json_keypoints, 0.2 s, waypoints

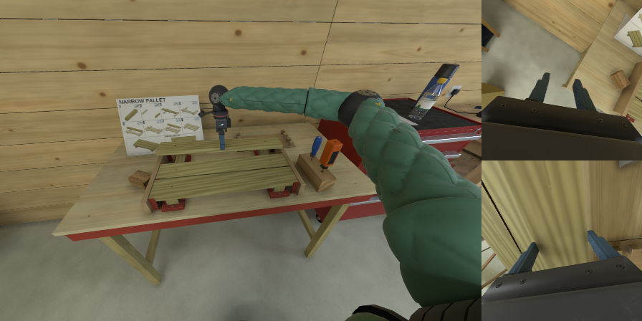R 807 -22 127, -13 3 -99, 99 0 -13, 95. L 499 661 302, 51 18 -84, 34 -94 0, 46. Base. Head -9 39. Camera 145 -8 553, 76 -12 -64, -16 -99 0
{"right": {"points": [823.1, -25.6, 246.4, 750.5, -21.6, 135.0, 864.2, -21.7, 120.0]}, "left": {"points": [438.0, 639.3, 403.2, 510.4, 630.1, 302.5, 488.3, 692.1, 302.5]}, "base": [0.0, 0.0, 0.000], "head": [-0.156, 0.681]}

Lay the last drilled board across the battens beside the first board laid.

{"right": {"points": [821.8, -24.9, 229.6, 756.9, -21.0, 117.1, 856.0, -21.3, 104.3]}, "left": {"points": [437.8, 639.1, 403.6, 510.0, 629.6, 302.8, 488.1, 691.6, 302.6]}, "head": [-0.152, 0.682]}
